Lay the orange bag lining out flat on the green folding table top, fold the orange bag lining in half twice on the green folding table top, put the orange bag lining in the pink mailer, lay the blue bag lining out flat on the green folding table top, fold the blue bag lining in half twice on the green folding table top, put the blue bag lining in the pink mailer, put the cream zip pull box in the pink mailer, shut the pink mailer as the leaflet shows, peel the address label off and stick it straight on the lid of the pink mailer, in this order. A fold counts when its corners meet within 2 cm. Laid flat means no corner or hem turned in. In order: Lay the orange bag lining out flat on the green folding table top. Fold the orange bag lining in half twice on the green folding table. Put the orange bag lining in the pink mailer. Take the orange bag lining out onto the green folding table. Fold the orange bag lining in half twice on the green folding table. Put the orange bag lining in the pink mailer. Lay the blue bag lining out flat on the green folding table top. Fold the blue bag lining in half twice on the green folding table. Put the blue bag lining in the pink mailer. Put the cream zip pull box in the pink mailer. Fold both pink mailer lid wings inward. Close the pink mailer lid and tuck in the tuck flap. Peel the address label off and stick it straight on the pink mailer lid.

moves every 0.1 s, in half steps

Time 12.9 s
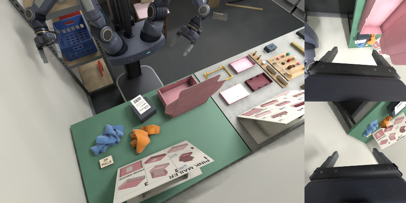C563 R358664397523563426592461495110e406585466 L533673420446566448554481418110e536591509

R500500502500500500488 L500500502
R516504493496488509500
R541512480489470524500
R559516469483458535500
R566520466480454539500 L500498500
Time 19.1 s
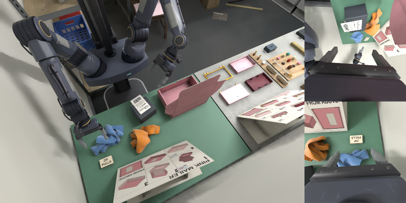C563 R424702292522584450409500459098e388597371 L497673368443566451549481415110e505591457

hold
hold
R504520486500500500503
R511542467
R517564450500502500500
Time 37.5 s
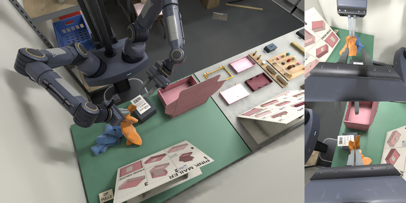C563 R467671323544581539566500425003e382614350 L485663341430550450442501582039e513597439

L478490442503532494500
L477492446503528496500
L475502462502518498500
L471510476500508500500
L470514486
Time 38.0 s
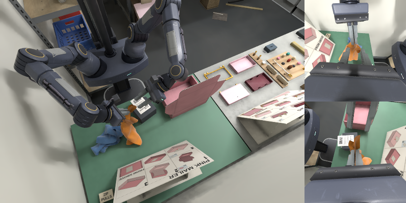C563 R467671323544581539566500425003e382614350 L479663328422553466460500592034e514604422

L467518489
L469518490
L471518490
L483510494
hold
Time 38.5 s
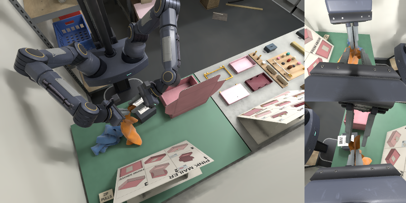C563 R467671323544581539566500425003e382614350 L472667325422553466460500592034e513606418

hold
hold
L499500504500502500497
hold
hold
hold
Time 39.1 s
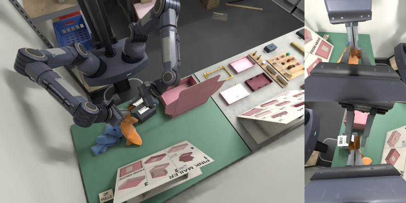C563 R467671323544581539566500425003e382614350 L472667325422553466461500592031e514606418

L500498502500500500497
hold
L500498502500500500497
hold
L500498502500500500497
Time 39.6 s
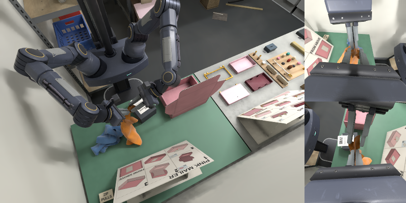C563 R467671323544581539566500425003e382614350 L472667325422553467461500592025e514606418

hold
L498498502500500500497
hold
L500500502498500500497
L500500502
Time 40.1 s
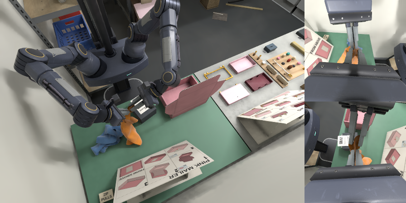C563 R467671323544581539566500425003e382614350 L472667325422553466461500592016e514606418

L500498502500500500497
hold
L500498502500500500497
hold
L500500502500500500497
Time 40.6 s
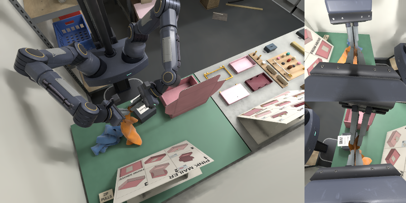C563 R467671323544581539566500425003e382614350 L472667325422553466461500592010e514606418

hold
L500498502500498498497
hold
R500498502500500498507 L499498504500500500500
hold
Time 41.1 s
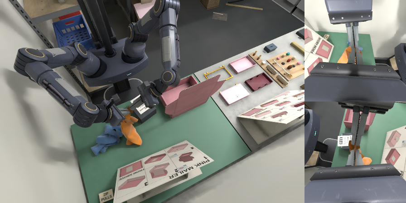C563 R467671323544581539566500425003e382614350 L472667325423553466460500592002e513606418

hold
L498498502500500500507
hold
hold
hold
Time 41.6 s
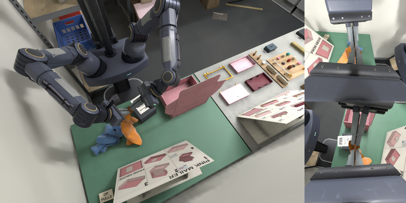C563 R467671323545580539566500424003e381614350 L472667325423553466460500592002e513606418

hold
hold
hold
R499500504500500500525
hold
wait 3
